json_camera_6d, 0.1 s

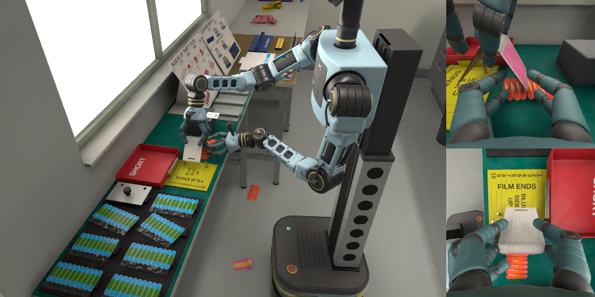R -112 -31 1332, -6 96 26, -97 -12 22, 38, tips 18 -27 131, 19 27 131, -19 40 131, -19 -35 131. L -54 -14 1399, -92 12 38, 24 -59 77, 31, tips 19 18 131, 19 -29 131, -19 -27 131, -19 31 131. Base. Camera 1675, -3 -80 -60
{"right": {"position": [-0.112, -0.031, 1.332], "rotation": [-0.240, 0.242, -0.940, -0.969, -0.121, 0.216], "gripper": 0.038, "thumb": [0.018, -0.027, 0.131], "index": [0.019, 0.027, 0.131], "middle": [-0.019, 0.040, 0.131], "ring": [-0.019, -0.035, 0.131]}, "left": {"position": [-0.054, -0.014, 1.399], "rotation": [-0.313, -0.799, -0.513, 0.242, -0.590, 0.771], "gripper": 0.031, "thumb": [0.019, 0.018, 0.131], "index": [0.019, -0.029, 0.131], "middle": [-0.019, -0.027, 0.131], "ring": [-0.019, 0.031, 0.131]}, "base": [0.000, 0.000, 0.000]}

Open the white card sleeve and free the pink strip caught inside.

{"right": {"position": [-0.110, -0.037, 1.339], "rotation": [-0.231, 0.147, -0.962, -0.969, -0.121, 0.215], "gripper": 0.039, "thumb": [0.018, -0.027, 0.131], "index": [0.019, 0.027, 0.131], "middle": [-0.019, 0.032, 0.131], "ring": [-0.019, -0.027, 0.131]}, "left": {"position": [-0.055, -0.014, 1.403], "rotation": [-0.304, -0.799, -0.519, 0.242, -0.592, 0.769], "gripper": 0.032, "thumb": [0.019, 0.019, 0.131], "index": [0.019, -0.030, 0.131], "middle": [-0.019, -0.026, 0.131], "ring": [-0.019, 0.031, 0.131]}, "base": [0.000, 0.000, 0.000]}
